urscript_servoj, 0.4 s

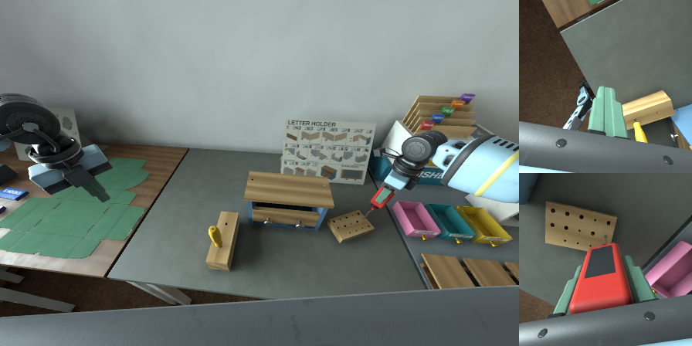R joints 91 66 -88 90 85 -81 -16, 470 -447 951, 1 0 -100, 65 -76 0, 42. L joints 129 68 -114 111 -81 88 -96, 413 377 1076, -1 0 -100, 69 -72 0, 0. Torso joints 496. Base. Head -3 45. Camera 122 -3 1424, 71 -4 -70, -5 -100 0
servoj([1.5877, 1.1584, -1.5336, 1.5724, 1.4885, -1.4126, -0.2836]) # right
rq_move(158) # right
servoj([2.2463, 1.1935, -1.9818, 1.9311, -1.4111, 1.5333, -1.6782]) # left
rq_move(255) # left
set_torso([0.496])
set_base([0.000, 0.000, 0.0000])
set_head([-0.0519, 0.7781])

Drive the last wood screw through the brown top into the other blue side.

servoj([1.5897, 1.1648, -1.5308, 1.5798, 1.4897, -1.4153, -0.2834]) # right
rq_move(181) # right
servoj([2.2499, 1.1940, -1.9797, 1.9326, -1.4103, 1.5359, -1.6770]) # left
set_base([0.000, 0.000, 0.0003])
